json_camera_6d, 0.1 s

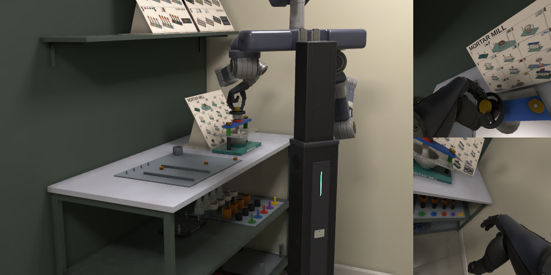R 620 -74 2791, 1 98 20, -37 -18 91, 84, tips 15 -3 124, 23 96 125, 7 96 125, -10 40 66, -22 39 60. L 154 -155 2857, 1 98 20, 99 1 -11, 28, tips 15 -22 125, 24 -65 126, 6 -64 126, -10 -40 66, -21 -39 59. Base. Camera 644, -1 -98 -20
{"right": {"position": [0.620, -0.074, 2.791], "rotation": [-0.929, 0.084, -0.362, -0.371, -0.182, 0.910], "gripper": 0.084, "thumb": [0.015, -0.003, 0.124], "index": [0.023, 0.096, 0.125], "middle": [0.007, 0.096, 0.125], "ring": [-0.010, 0.040, 0.066], "little": [-0.022, 0.039, 0.060]}, "left": {"position": [0.154, -0.155, 2.857], "rotation": [0.111, -0.196, 0.974, 0.994, 0.013, -0.110], "gripper": 0.028, "thumb": [0.015, -0.022, 0.125], "index": [0.024, -0.065, 0.126], "middle": [0.006, -0.064, 0.126], "ring": [-0.010, -0.040, 0.066], "little": [-0.021, -0.039, 0.059]}, "base": [0.000, 0.000, 0.000]}

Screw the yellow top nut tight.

{"right": {"position": [0.620, -0.074, 2.791], "rotation": [-0.928, 0.085, -0.361, -0.371, -0.182, 0.911], "gripper": 0.084, "thumb": [0.015, -0.003, 0.124], "index": [0.023, 0.097, 0.125], "middle": [0.007, 0.096, 0.125], "ring": [-0.010, 0.040, 0.066], "little": [-0.021, 0.039, 0.060]}, "left": {"position": [0.155, -0.153, 2.858], "rotation": [0.298, -0.189, 0.936, 0.954, 0.052, -0.294], "gripper": 0.011, "thumb": [0.016, -0.037, 0.122], "index": [0.023, -0.056, 0.124], "middle": [0.006, -0.059, 0.124], "ring": [-0.010, -0.041, 0.065], "little": [-0.021, -0.039, 0.058]}, "base": [0.000, 0.000, 0.000]}
